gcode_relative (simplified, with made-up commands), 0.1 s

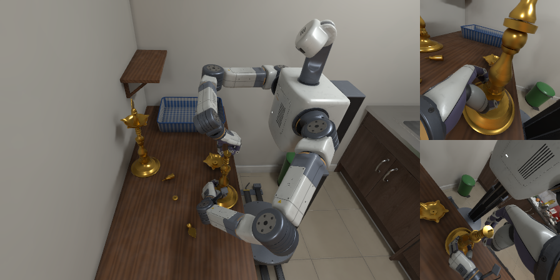R 348 109 1096, 1 -1 -100, -93 -37 0, 29, tips 14 24 125, 24 67 126, 6 70 125, -10 40 66, -21 39 59. L 353 111 850, -63 -45 -64, -50 86 -11, 40, tips 15 -19 124, 25 -77 125, 7 -70 125, -10 -43 56, -22 -42 51. Base. Camera 476 770 1721, -6 -76 -64, -100 5 4

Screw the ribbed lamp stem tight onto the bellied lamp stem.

T1 G91 G1 X0.4 Y0.6 Z0.1 A0.2 B-0.1 C-10.0 S13.1
T1 M100 (thumb) 0.7 4.2 -0.9
T1 M100 (index) -0.5 -1.2 -1.5
T1 M100 (middle) -0.4 -2.1 -0.5
T1 M100 (ring) 0.0 -0.7 -1.8
T1 M100 (little) 0.3 0.0 -2.0
T2 G91 G1 X0.0 Y0.0 Z0.0 A0.0 B0.0 C0.0 S25.3
